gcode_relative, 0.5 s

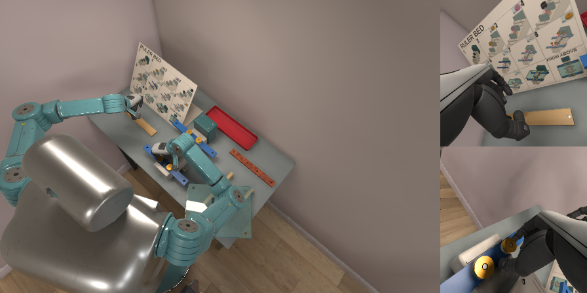R 378 4 100, 0 0 -100, 6 100 0, 22, tips 16 24 124, 16 79 126, 6 43 74. L 540 186 151, 0 0 -100, -99 -11 0, 21, tips 17 -22 106, 17 -72 107, 6 -43 74. Base. Camera 19 -303 1120, 44 7 -90, 30 -95 7

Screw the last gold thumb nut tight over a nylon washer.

T1 G91 G1 X-9.4 Y32.7 Z0.2 A0.0 B0.0 C0.0 S18.1
T1 M100 (thumb) -1.0 -0.7 0.1
T1 M100 (index) -0.2 0.1 -0.2
T2 G91 G1 X0.0 Y0.0 Z0.0 A0.0 B0.0 C0.0 S21.0
M100 (base) 0.3 -0.2 0.0
